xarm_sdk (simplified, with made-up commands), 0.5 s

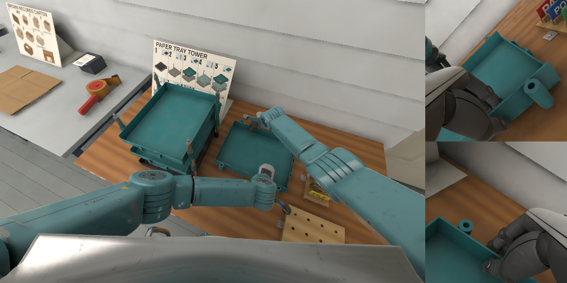R 624 -169 27, 0 26 -96, 93 -36 -10, 0, tips 16 39 124, 25 52 126, 7 53 124. L 364 -183 30, 8 -2 -100, -92 38 -8, 0, tips 15 -40 124, 24 -53 126, 6 -53 125. Base. Camera 115 2 671, 56 2 -83, 3 -100 0
right.set_servo_cartesian([623.9, -169.0, 27.4, -174.3, -14.2, 67.7])
right.set_gripper_position(0)
right.move_thumb(15.5, 39.4, 124.1)
right.move_index(24.6, 52.4, 125.7)
right.move_middle(6.6, 52.9, 124.4)
left.set_servo_cartesian([364.5, -182.9, 29.9, -175.2, 0.8, -112.4])
left.set_gripper_position(0)
left.move_thumb(15.2, -40.2, 123.9)
left.move_index(24.2, -53.2, 125.5)
left.move_middle(5.7, -53.3, 124.9)
base.move(0.0, 0.0, 0.0)

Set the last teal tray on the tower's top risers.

right.set_servo_cartesian([634.5, -204.6, 106.5, -174.1, -14.0, 58.4])
right.move_thumb(17.3, 54.7, 118.5)
right.move_index(21.5, 43.6, 122.8)
right.move_middle(6.0, 48.3, 122.2)
left.set_servo_cartesian([376.5, -175.5, 107.3, -175.1, 0.7, -121.6])
left.move_thumb(17.1, -54.4, 118.5)
left.move_index(21.6, -46.0, 122.8)
left.move_middle(5.3, -45.9, 121.3)
base.move(-0.1, 0.2, 0.0)
